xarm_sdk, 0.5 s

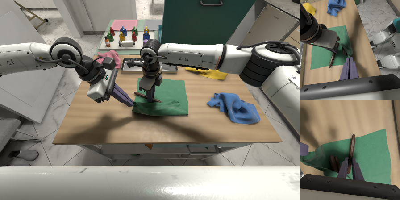R 484 -5 839, 0 0 -100, 90 -43 0, 16. L 399 83 919, 0 -47 -88, -100 6 -3, 2. Base. Head 0 55. Camera 142 0 1309, 57 0 -82, 0 -100 0
right.set_servo_cartesian([483.5, -4.9, 839.4, -179.9, 0.0, 64.3])
right.set_gripper_position(103)
left.set_servo_cartesian([398.8, 83.4, 919.3, -178.0, -28.2, -94.4])
left.set_gripper_position(12)
base.move(0.0, 0.0, 0.0)
head.move(-0.1, 55.1)

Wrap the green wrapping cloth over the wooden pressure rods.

right.set_servo_cartesian([472.4, -27.4, 839.2, -180.1, -0.1, 72.9])
right.set_gripper_position(2)
left.set_servo_cartesian([398.9, 83.3, 919.3, -178.0, -28.1, -94.4])
left.set_gripper_position(35)
base.move(-0.1, 0.0, 0.0)
